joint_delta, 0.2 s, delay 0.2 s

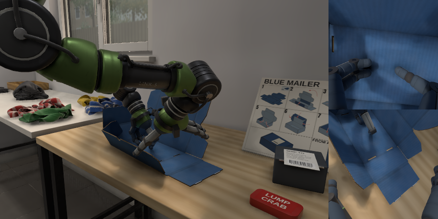R joints 18 -12 95 34 -106 1, 402 -189 87, 45 38 -81, 82 -53 21, 126, tips 0 -103 127, 12 103 128, -12 103 129. L joints -21 5 67 41 -56 84, 482 16 5, 21 1 -98, -5 -100 -2, 45, tips 0 32 129, 12 -31 131, -12 -30 130. Torso joints 774. Base. Camera -72 -619 330, 70 68 -21, 70 -72 1

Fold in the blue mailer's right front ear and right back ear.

R494656240536529398500t500501500i500500500m500500500 L495507474496518498511t500510505i500500500m500499502 T499 B500500500
